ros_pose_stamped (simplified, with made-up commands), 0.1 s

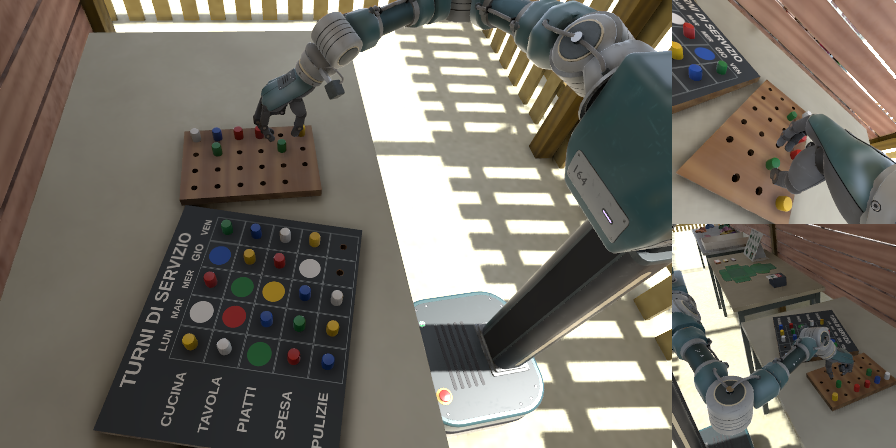R 521 -348 83, 0 0 -100, 100 -1 0, 34, tips 14 22 124, 24 71 126, 6 71 125, -10 40 66, -21 39 60. Base. Camera 574 315 715, -16 -55 -82, -98 18 7
pose: {position: {x: 0.5210, y: -0.3478, z: 0.0835}, orientation: {x: -0.712, y: -0.702, z: 0.000, w: 0.003}}
gripper: {position: 0.0339}
thumb: {thumb_x: 0.0145, thumb_y: 0.0225, thumb_z: 0.1245}
index: {index_x: 0.0238, index_y: 0.0713, index_z: 0.1256}
middle: {middle_x: 0.0058, middle_y: 0.0714, middle_z: 0.1249}
ring: {ring_x: -0.0099, ring_y: 0.0400, ring_z: 0.0658}
little: {little_x: -0.0213, little_y: 0.0389, little_z: 0.0597}
base: {forward: 0.0000, left: 0.0000, turn_left: 0.000}

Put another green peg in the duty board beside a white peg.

pose: {position: {x: 0.5225, y: -0.3589, z: 0.0737}, orientation: {x: -0.718, y: -0.696, z: 0.000, w: 0.003}}
gripper: {position: 0.0336}
thumb: {thumb_x: 0.0147, thumb_y: 0.0232, thumb_z: 0.1245}
index: {index_x: 0.0237, index_y: 0.0706, index_z: 0.1256}
middle: {middle_x: 0.0058, middle_y: 0.0706, middle_z: 0.1256}
ring: {ring_x: -0.0100, ring_y: 0.0400, ring_z: 0.0653}
little: {little_x: -0.0210, little_y: 0.0390, little_z: 0.0598}
